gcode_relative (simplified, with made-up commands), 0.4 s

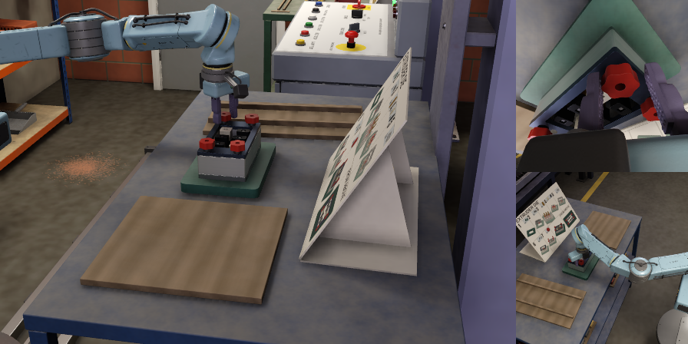R 701 181 97, 0 1 -100, 55 83 1, 38. Base. Camera 1025 -1158 615, -16 89 -43, 98 18 0

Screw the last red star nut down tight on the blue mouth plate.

G91 G1 X11.0 Y-4.0 Z0.2 A0.0 B0.1 C41.6 S36.6
